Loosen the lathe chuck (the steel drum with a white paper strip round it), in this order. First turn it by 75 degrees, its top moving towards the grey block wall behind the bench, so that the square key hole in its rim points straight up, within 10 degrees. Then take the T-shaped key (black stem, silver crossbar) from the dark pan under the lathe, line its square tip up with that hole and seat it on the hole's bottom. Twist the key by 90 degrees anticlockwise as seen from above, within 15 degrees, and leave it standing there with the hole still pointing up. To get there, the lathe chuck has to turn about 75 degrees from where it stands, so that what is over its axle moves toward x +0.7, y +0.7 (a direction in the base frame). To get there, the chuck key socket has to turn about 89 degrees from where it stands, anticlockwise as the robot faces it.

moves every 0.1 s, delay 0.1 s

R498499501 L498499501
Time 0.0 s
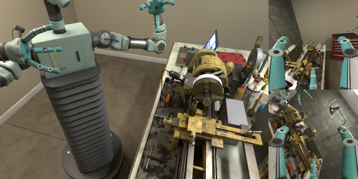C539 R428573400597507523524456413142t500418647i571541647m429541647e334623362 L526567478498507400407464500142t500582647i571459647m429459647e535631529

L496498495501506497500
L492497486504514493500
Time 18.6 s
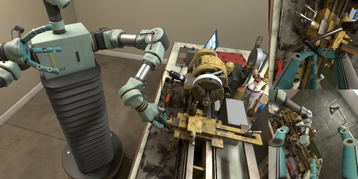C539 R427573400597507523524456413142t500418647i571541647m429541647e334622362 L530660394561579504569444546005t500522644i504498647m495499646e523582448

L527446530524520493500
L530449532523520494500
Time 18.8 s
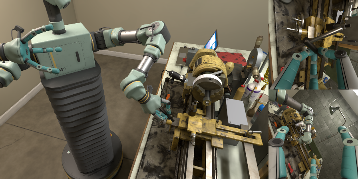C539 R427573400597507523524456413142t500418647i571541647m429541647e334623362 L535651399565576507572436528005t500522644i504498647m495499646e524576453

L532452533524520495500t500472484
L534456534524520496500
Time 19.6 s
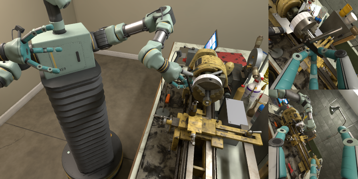C539 R427573400597507523524456413142t500418647i571541647m429541647e334623362 L561624423576564510560435454005t500522644i504498647m495499646e535572484

L537480533523521496500
L536484532523521496500
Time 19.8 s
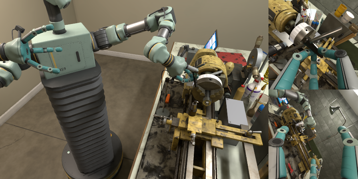C539 R427573400597507523524456413142t500418647i571541647m429541647e334623362 L568621429579561508552441438005t500522644i504498647m495499646e538576492

L535487530522522496500
L533492528522522496500
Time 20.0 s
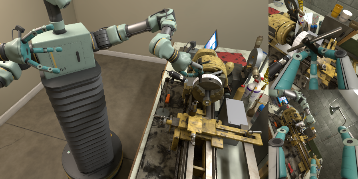C539 R427573400597507523524456413142t500418647i571541647m429541647e334623362 L575618434581558506542450424005t500522644i504498647m495499646e540581500

L532495526522522496500
L529499523522523495500
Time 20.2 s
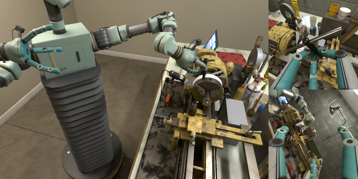C539 R427573400597507523524456413142t500418647i571541647m429541647e334623362 L581618438583556502530460413005t500522644i504498647m495499646e541587507

L527502521521523494500
L523507518520524494500
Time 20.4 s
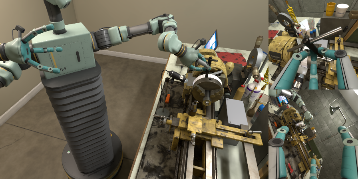C539 R428573400597507523524456413142t500418647i571541647m429541647e334623362 L586618442584554498516471405005t500522644i504498647m495499646e541592514

L520509516519523494500
L516509513517520494500
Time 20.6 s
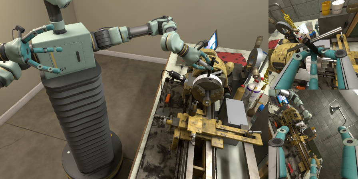C539 R428573400597507523524456413142t500418647i571541647m429541647e334623362 L591620445585552492501483402005t500522644i504498647m495499646e541596520

L512507510514516495500
L507503505508510497500
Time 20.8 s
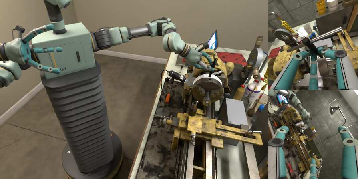C539 R428573400597507523524456413142t500418647i571541647m429541647e334623362 L594622447586550488490492401005t500522644i504498647m495499646e540599524

hold
hold
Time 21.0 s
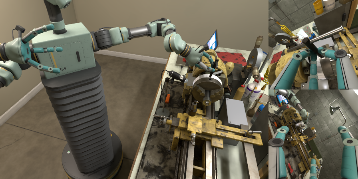C539 R428573400597507523524456413142t500418647i571541647m429541647e334623362 L595623447586549486486495401005t500522644i504498647m495499646e539600526

L497498501500500499500
hold
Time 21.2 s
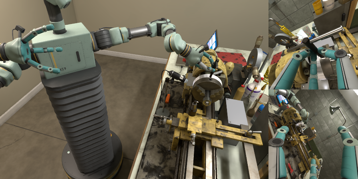C539 R428573400597507523524456413142t500418647i571541647m429541647e334623362 L595622447586549485486495401005t500522644i504498647m495499646e539600526

hold
L499500500499499502500
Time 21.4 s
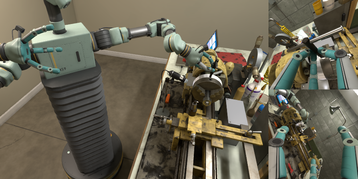C539 R427573400597507523524456413142t500418647i571541647m429541647e334623362 L594623447586549486486495401005t500522644i504498647m495499646e539600526

L500502499498497504500
L501504497498497505500
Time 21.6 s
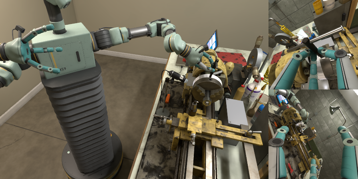C539 R428573400597507523524456413142t500418647i571541647m429541647e334623362 L595623447586550486487495401005t500522644i504498647m495499646e539600526

L500504498498497504500
L499504499499498503500
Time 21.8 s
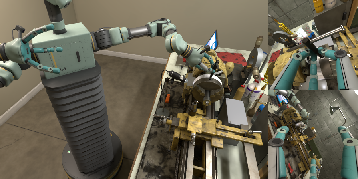C539 R428573400597507523524456413142t500418647i571541647m429541647e334623362 L595625446584553487489493401005t500522644i504498647m495499646e540600524

L498503500
L498503501
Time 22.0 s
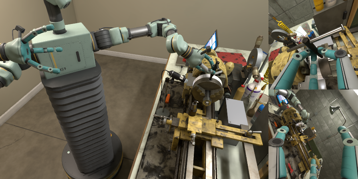C539 R428573400597507523524456413142t500418647i571541647m429541647e334623362 L595626446583554488491492401005t500522644i504498647m495499646e540599524

L498502501
hold
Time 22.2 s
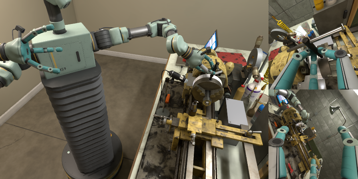C539 R427573400597507523524456413142t500418647i571541647m429541647e334623362 L595626446583554488491492401005t500522644i504498647m495499646e540600524

hold
hold
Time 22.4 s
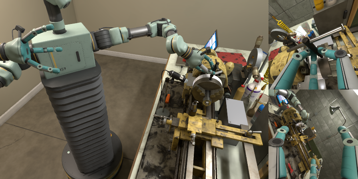C539 R427573400597507523524456413142t500418647i571541647m429541647e334623362 L595626446583554488491492401005t500522644i504498647m495499646e540600524

hold
L499499501
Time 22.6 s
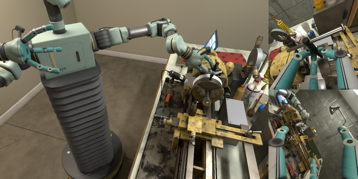C539 R427573400597507523524456413142t500418647i571541647m429541647e334623362 L595626446583554488491492401005t500522644i504498647m495499646e540600524

L500498501
hold
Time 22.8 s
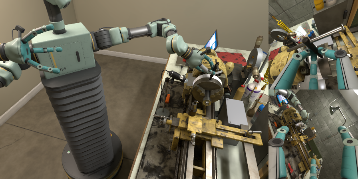C539 R427573400597507523524456413142t500418647i571541647m429541647e334623362 L595626446583554488491492401005t500522644i504498647m495499646e540600524

L501498502
L501498502
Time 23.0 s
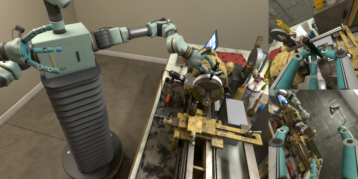C539 R427573400597507523524456413142t500418647i571541647m429541647e334623362 L596626446583554488491492401005t500522644i504498647m495499646e540600524

L502498503
L501499502
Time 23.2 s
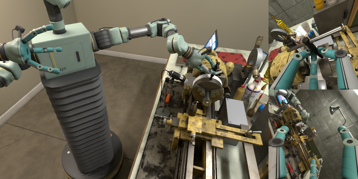C539 R427573400597507523524456413142t500418647i571541647m429541647e334623362 L596626447583554488491492401005t500522644i504498647m495499646e540600524

L500499502500500499500
L498500501501500497500
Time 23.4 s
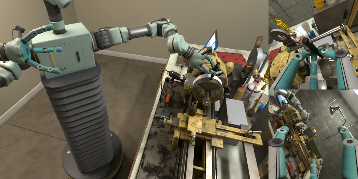C539 R427573400597507523524456413142t500418647i571541647m429541647e334623362 L597627447583554488490492401005t500522644i504498646m495499646e540600524

L496501500503500494500
L494502499505500491500
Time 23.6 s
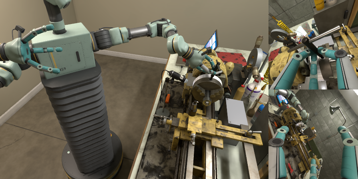C539 R427573400597507523524456413142t500418647i571541647m429541647e334623362 L596627447585552488490493401005t500522644i504498646m495500646e540600524

L492502498506500490500
L492502497506500489500
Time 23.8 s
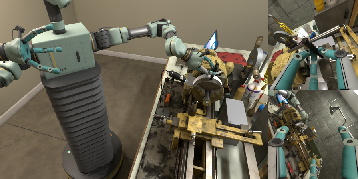C539 R427573400597507523524456413142t500418647i571541647m429541647e334623362 L595628446588547490490498401005t500522644i504498646m495500646e540600523

L492502497505500489500
L494501498504500492500
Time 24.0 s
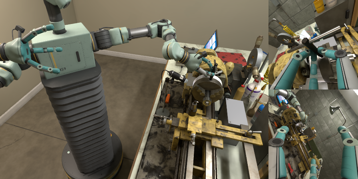C539 R428573400597507523524456413142t500418647i571541647m429541647e335623362 L594628446590542492490502401005t500522644i504498646m495499646e541601521

hold
L497497500
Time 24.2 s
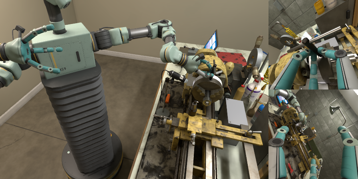C539 R428573400597507523524456413142t500418647i571541647m429541647e335623362 L594629445592539492490504401005t500522644i504498646m495499646e541601520

hold
hold
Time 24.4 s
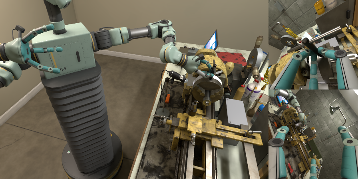C539 R428573400597507523524456413142t500418647i571541647m429541647e335623362 L594629445592539493490504401005t500522644i504498646m495499646e541601520

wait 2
L497497500
hold
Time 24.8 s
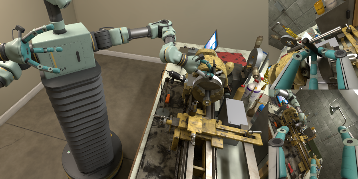C539 R428573400597507523524456413142t500418647i571541647m429541647e334623362 L594629445592539492490504401005t500522644i504498646m495499646e541601520

hold
hold
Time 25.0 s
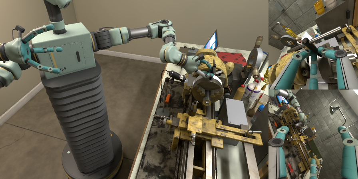C539 R428573400597507523524456413142t500418647i571541647m429541647e334623362 L594628445592539492490504401005t500522644i504498646m495499646e541601520

L497500501
L497502501
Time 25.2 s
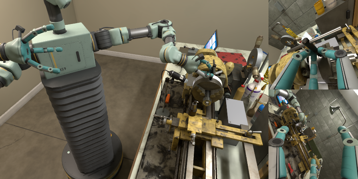C539 R428573400597507523524456413142t500418647i571541647m429541647e334623362 L594628445592539492490504401005t500522644i504498646m495499646e541601520

L497504501
L498504500
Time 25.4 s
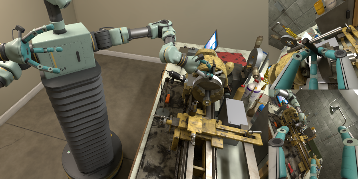C539 R428573400597507523524456413142t500418647i571541647m429541647e334623362 L593629445592539492490504401005t500522644i504498646m495499646e541601520

L498503500
L498501500
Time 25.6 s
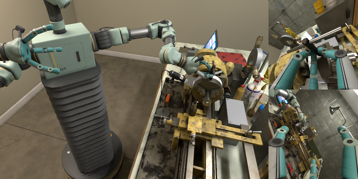C539 R428573400597507523524456413142t500418647i571541647m429541647e334623362 L594630445592539492490504401005t500522644i504498646m495499646e541601520

hold
L498500501
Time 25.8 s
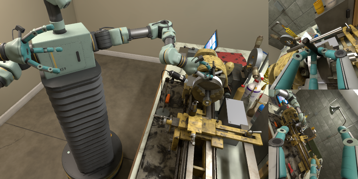C539 R427573400597507523524456413142t500418647i571541647m429541647e334623362 L594630445592539492490504401005t500522644i504498647m495499646e541601520

hold
hold
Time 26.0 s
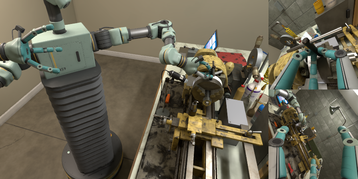C539 R427573400597507523524456413142t500418647i571541647m429541647e334623362 L594630445592538492490504401005t500522644i504498647m495499646e541601520

Lt500485493i478513483m522512483
Lt500500501i499500500m501500500
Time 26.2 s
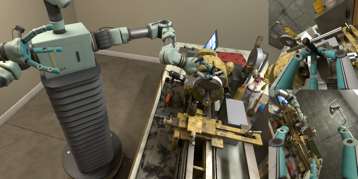C539 R427573400597507523524456413142t500418647i571541647m429541647e334623362 L594630445592538492490504401005t500522644i504498647m495499646e541601520

Lt500501500i501499500m499499500
Lt500502499i502499499m498499499
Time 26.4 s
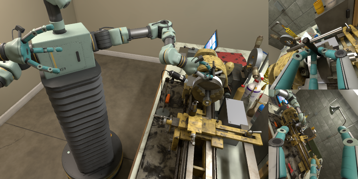C539 R427573400597507523524456413142t500418647i571541647m429541647e334623362 L593631445592539492490504401009t500524645i506497648m494498647e541601520

Lt500503499i502499499m498499499
L499499501t500509501i509495499m491494500
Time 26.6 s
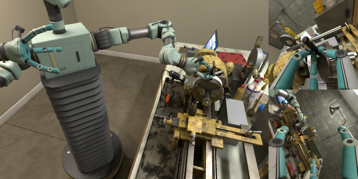C539 R427573400597507523524456413142t500418647i571541647m429541647e334623362 L593631445592539492490504401012t500525644i507496647m493498646e541601520

Lt500519502i526485498m478486500
Lt500524502i529483499m473483500
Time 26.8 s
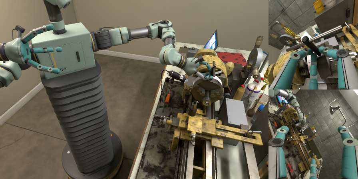C539 R428573400597507523524456413142t500418647i571541647m429541647e334623362 L593631445592539492490504401022t500531645i512493647m488495646e541601520

Lt500516501i521488500m479487500
Lt500506500i512494500m481490501
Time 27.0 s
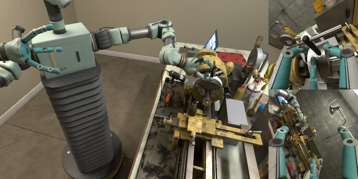C539 R427573400597507523524456413142t500418647i571541647m429541647e335623362 L593631445592539492490504401055t500547647i528483646m478486645e541601520

Lt500498500i510496501m481492502
Lt500495500i509497501m480492502
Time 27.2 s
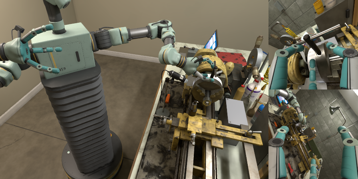C539 R427573400597507523524456413142t500418647i571541647m429541647e334623362 L593630445592538492490504401063t500550646i532480645m475482644e541601520

Lt500494500i510497501m479493502
Lt500495500i511498501m477493502
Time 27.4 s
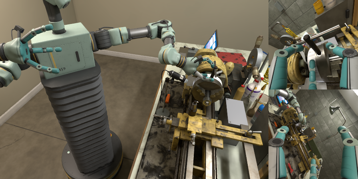C539 R427573400597507523524456413142t500418647i571541647m429541647e334623362 L593630445592538492490504401062t500546647i532479646m473481644e541601520

Li512498502m476493502
Lt500498500m474493502
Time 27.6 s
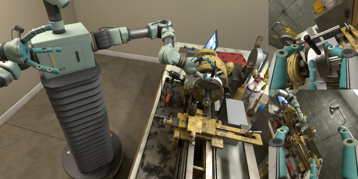C539 R427573400597507523524456413142t500418647i571541647m429541647e334623362 L593630445592538492490504401061t500543647i532479646m473480644e541601520

L498502502i513498502m473493502
L492502503m471492501
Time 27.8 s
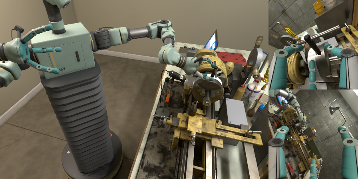C539 R427573400597507523524456413142t500418647i571541647m429541647e334623362 L593630445592538492490504401061t500542647i532479646m472480645e541601520

L486502504499500501500i514498501m470493501
L482500504497499502500m470493501
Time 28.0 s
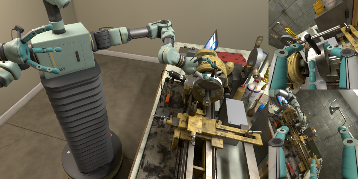C539 R427573400597507523524456413142t500418647i571541647m429541647e335623362 L591630445592539493490505401064t500542647i534479647m469478645e541601520

L483497503493499504500i513498500m472495501
L487493501489498508500m477497500
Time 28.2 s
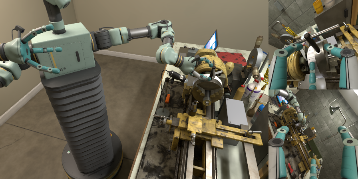C539 R427573400597507523524456413142t500418647i571541647m429541647e335623362 L588630446592540492491503400076t500542647i542478647m458475646e541601520

L492490500485498511500i499500500m485500500
L495483499483497513500i492501500m509504501
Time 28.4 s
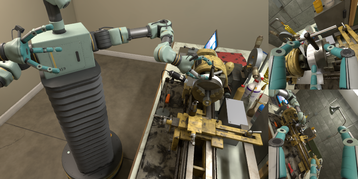C539 R427573400597507523524456413142t500418647i571541647m429541647e335623362 L586629446589544490492495400090t500542647i547477647m442473646e541601522

L496481499482497514500i490502500m520505501
L498479498482496514500m520505500
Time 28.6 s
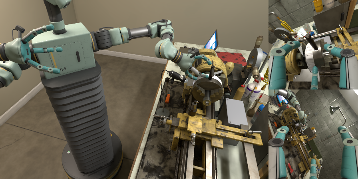C539 R428573400597507523524456413142t500418647i571541647m429541647e335623362 L585627445586550487494484401083t500542647i542478647m446475647e540600524

L500479497483496515500i496501499m513503499e498490504
L503478496484495515500e499488500
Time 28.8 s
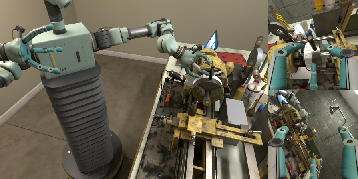C539 R428573400597507523524456413142t500418647i571541647m429541647e335623362 L585624445582554484497476403073t500542647i538479647m457477647e540600524

L506479496485495516500e500491497
L508480496485494516500e500491496
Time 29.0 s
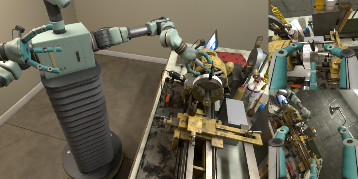C539 R427573400597507523524456413142t500418647i571541647m429541647e334623362 L586620444576561480504464407068t500542647i536479646m463479646e539597525

L509482496485494517500e500491495
L510482496486493517500e501491492
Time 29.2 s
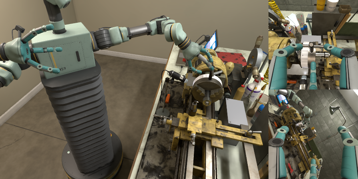C539 R427573400597507523524456413142t500418647i571541647m429541647e334623362 L587617443570567477512456411068t500542647i536479646m463479646e539596524

L511484496486493517500e501491491
L512487496487493517500
